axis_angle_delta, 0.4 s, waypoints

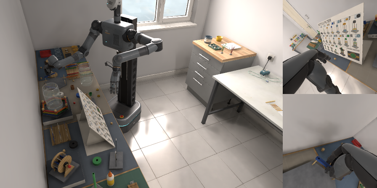R 603 -406 68, 0 0 -100, -8 -100 0, 4, tips 17 36 123, 24 57 125, 6 57 124, -14 43 57. L 544 341 204, 0 1 -100, -87 -50 0, 96, tips 17 13 122, 29 -106 123, 6 -107 125, -18 -107 121. Base. Camera 1554 1175 1143, -69 -40 -61, -53 84 6

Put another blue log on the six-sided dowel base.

right position: 0.0 0.0 -1.2; rotation: 0.01 0.08 -1.00 0.4; gripper: 0.0; thumb: 0.6 3.4 -1.7; index: -0.2 -2.2 -1.1; middle: 0.0 -1.6 -0.9; ring: 0.0 0.0 0.0
left position: 0.0 0.0 0.0; rotation: 0.38 -0.41 -0.83 0.4
base: 0.0 0.0 0.0
